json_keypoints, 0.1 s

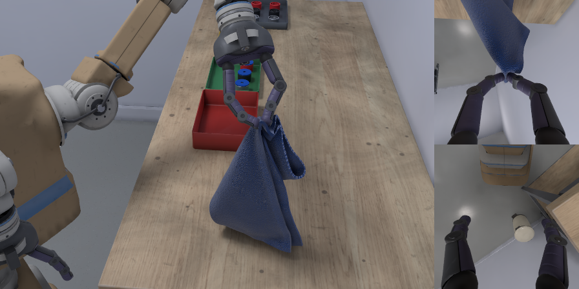R 283 22 967, 0 0 -100, 0 100 0, 126, tips 0 -74 146, 0 74 147. L 397 402 1198, 67 -25 -69, 51 84 19, 1, tips 0 7 146, 0 -10 146. Camera 851 -51 1603, -63 51 -58, 63 78 0
{"right": {"points": [283.3, 22.3, 1087.5, 283.0, -51.1, 967.7, 282.9, 95.0, 967.3], "thumb": [0.0, -74.4, 146.1], "index": [0.0, 73.6, 146.7]}, "left": {"points": [316.2, 432.1, 1281.7, 402.4, 410.6, 1200.4, 391.9, 393.3, 1196.5], "thumb": [0.0, 7.1, 146.1], "index": [0.0, -10.1, 146.4]}}

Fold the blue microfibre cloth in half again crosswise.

{"right": {"points": [283.1, 22.2, 1087.5, 283.0, -51.1, 967.6, 282.9, 95.0, 967.4]}, "left": {"points": [315.9, 433.1, 1313.4, 407.0, 408.8, 1238.5, 397.1, 392.0, 1234.5], "thumb": [0.0, -25.0, 124.3], "index": [0.0, 34.3, 113.0]}}
